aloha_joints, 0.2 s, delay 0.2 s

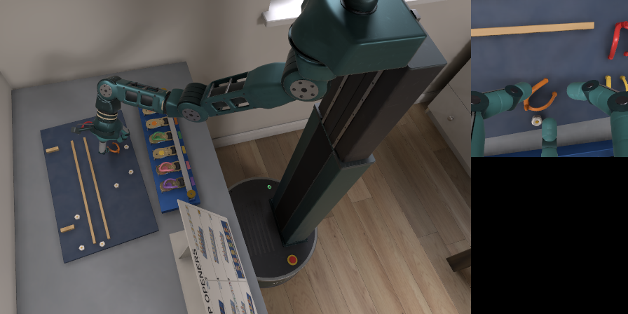R joints 29 44 45 36 -84 80, 593 -226 53, 11 -15 -98, -43 -90 9, 46, tips 0 -32 153, 27 16 152, -27 16 152. Torso joints 714. Base. Camera 419 488 1135, -19 -46 -87, -97 24 9
[0.508, 0.766, 0.782, 0.620, -1.458, 1.403, 0.31, 0.000, -0.032, 0.153, 0.027, 0.016, 0.152, -0.027, 0.016, 0.152, 0.714, 0.000, 0.000, 0.000]

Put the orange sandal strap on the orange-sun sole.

[0.510, 0.802, 0.638, 0.631, -1.373, 1.330, 0.31, 0.000, -0.031, 0.153, 0.027, 0.016, 0.152, -0.027, 0.016, 0.152, 0.714, 0.000, 0.000, 0.000]
